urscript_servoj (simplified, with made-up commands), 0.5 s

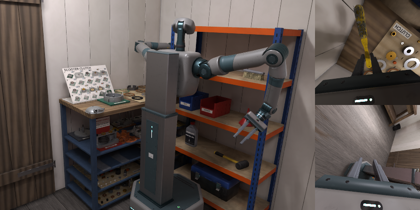R joints 10 112 -76 124 -71 61 -34, 17 -529 867, -64 30 -71, -31 74 60, 42. L joints 120 70 -120 88 -88 89 -33, 571 606 1043, 3 12 -99, -75 -65 -10, 22. Torso joints 715. Base. Camera -1331 -1232 1470, 67 69 -28, 73 -69 4
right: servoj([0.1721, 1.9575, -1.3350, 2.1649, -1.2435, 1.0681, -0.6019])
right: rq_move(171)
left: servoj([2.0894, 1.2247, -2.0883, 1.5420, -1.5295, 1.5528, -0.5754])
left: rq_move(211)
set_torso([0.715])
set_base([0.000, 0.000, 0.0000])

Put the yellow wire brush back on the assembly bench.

right: servoj([0.1722, 1.9575, -1.3348, 2.1646, -1.2431, 1.0690, -0.6026])
right: rq_move(170)
left: servoj([2.0110, 1.2168, -2.0872, 1.2595, -1.6656, 1.4453, -1.5598])
left: rq_move(255)
set_base([0.000, 0.000, -0.0001])
